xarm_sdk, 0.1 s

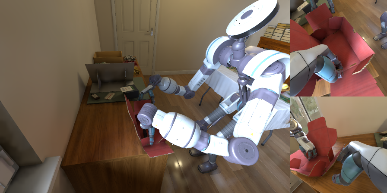R 683 -93 61, -2 76 -65, 99 11 11, 56, tips 22 20 153, 30 96 155, 6 96 154. L 746 218 24, -8 39 -92, -5 92 39, 0, tips 25 -46 152, 32 -65 154, 6 -65 151. Base. Camera 926 737 726, -21 -80 -56, -97 23 4
right.set_servo_cartesian([683.5, -92.7, 61.2, 170.6, -48.7, 103.7])
right.set_gripper_position(400)
right.move_thumb(21.7, 19.7, 152.8)
right.move_index(29.6, 96.2, 154.9)
right.move_middle(5.9, 96.0, 154.4)
left.set_servo_cartesian([746.1, 218.0, 24.1, 157.0, -3.1, -175.3])
left.set_gripper_position(0)
left.move_thumb(25.4, -45.7, 152.2)
left.move_index(32.4, -65.3, 154.2)
left.move_middle(6.2, -65.4, 150.6)
base.move(0.0, 0.0, 0.0)

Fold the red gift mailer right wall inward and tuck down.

right.set_servo_cartesian([686.4, -73.7, 88.0, 172.4, -39.2, 103.9])
right.set_gripper_position(403)
right.move_thumb(21.8, 19.4, 152.9)
right.move_index(29.6, 96.4, 154.9)
right.move_middle(5.9, 96.2, 154.5)
left.set_servo_cartesian([745.5, 222.1, 11.9, 154.0, -4.4, -175.5])
left.move_thumb(24.7, -74.5, 140.8)
left.move_index(28.4, -46.9, 145.8)
left.move_middle(6.5, -63.0, 150.3)
base.move(-0.1, 0.0, 0.0)
